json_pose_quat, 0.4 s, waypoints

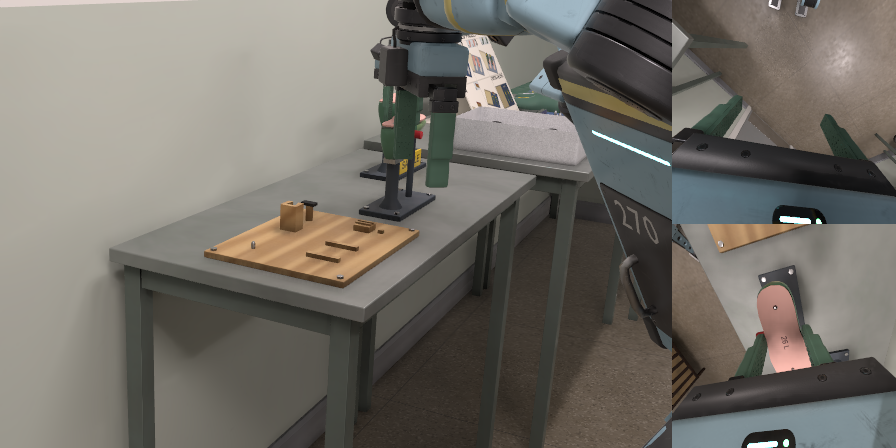R 216 -772 178, -1 0 -100, 78 -63 0, 49. L 430 46 282, 0 0 -100, 0 100 0, 110. Base. Camera 693 882 478, -20 -93 -29, -98 20 5
{"right": {"position": [0.216, -0.772, 0.178], "rotation": [0.001, 0.902, 0.432, -0.003], "gripper": 0.049}, "left": {"position": [0.430, 0.046, 0.282], "rotation": [0.000, 0.000, 1.000, 0.000], "gripper": 0.110}, "base": [0.000, 0.000, 0.000]}

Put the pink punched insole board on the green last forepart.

{"right": {"position": [0.216, -0.771, 0.176], "gripper": 0.067}}
